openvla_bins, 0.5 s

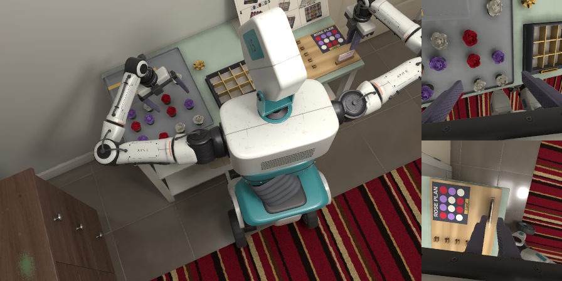R 573 -394 1558, 10 39 92, 38 83 -40, 22. L -154 -163 1510, 38 32 87, 83 -53 -16, 128. Base. Camera 1461, -11 -39 -92

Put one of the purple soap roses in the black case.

128 128 128 128 128 128 44 157 108 138 128 114 160 255 128 128 128
